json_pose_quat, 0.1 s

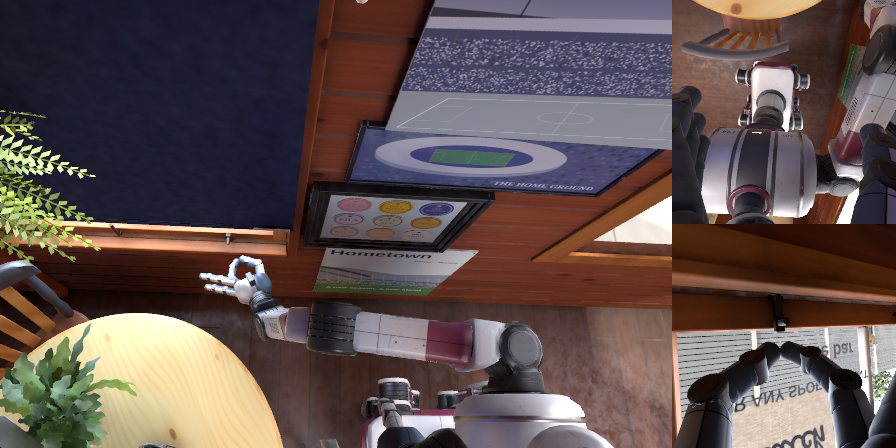R 651 -514 759, 42 -77 -47, 88 48 0, 0, tips 0 -12 145, 23 103 129, 0 4 147, -23 103 129. L 386 -56 1384, 0 0 -100, 0 -100 0, 126, tips 0 76 145, 23 -74 147, 0 -74 147, -23 -74 147. Camera 545 -104 2163, -10 -36 -93, -99 -1 11
{"right": {"position": [0.651, -0.514, 0.759], "rotation": [0.441, 0.436, 0.740, -0.261], "gripper": 0.000, "thumb": [0.000, -0.012, 0.145], "index": [0.023, 0.103, 0.129], "middle": [0.000, 0.004, 0.147], "ring": [-0.023, 0.103, 0.129]}, "left": {"position": [0.386, -0.056, 1.384], "rotation": [0.000, -1.000, 0.000, 0.000], "gripper": 0.126, "thumb": [0.000, 0.076, 0.145], "index": [0.023, -0.074, 0.147], "middle": [0.000, -0.074, 0.147], "ring": [-0.023, -0.074, 0.147]}}

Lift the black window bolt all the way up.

{"right": {"position": [0.659, -0.524, 0.739], "rotation": [0.442, 0.436, 0.739, -0.261], "thumb": [0.000, -0.007, 0.145]}, "left": {"position": [0.385, -0.056, 1.384]}}
